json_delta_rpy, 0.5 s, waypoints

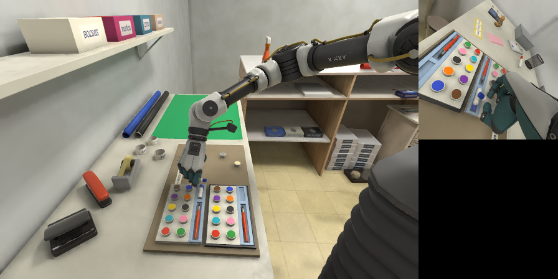R 350 -475 906, 4 -5 -100, 60 80 -1, 2, tips 18 34 106, 19 58 108, 6 45 63, -10 42 56, -22 42 51. Base. Camera 525 -3 1374, -36 -77 -52, -90 43 -1

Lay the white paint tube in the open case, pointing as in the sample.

{"arm": {"position": {"x": -51.8, "y": 40.9, "z": 0.7}, "rotation": {"roll": -2.7, "pitch": -1.9, "yaw": 36.6}, "grip": 0.00, "thumb": {"thumb_x": -0.1, "thumb_y": 3.5, "thumb_z": -1.6}, "index": {"index_x": 0.9, "index_y": -4.9, "index_z": -2.5}, "middle": {"middle_x": 0.0, "middle_y": 0.1, "middle_z": 0.0}, "ring": {"ring_x": -0.5, "ring_y": -0.5, "ring_z": 0.5}, "little": {"little_x": 0.4, "little_y": 0.0, "little_z": 0.0}}}
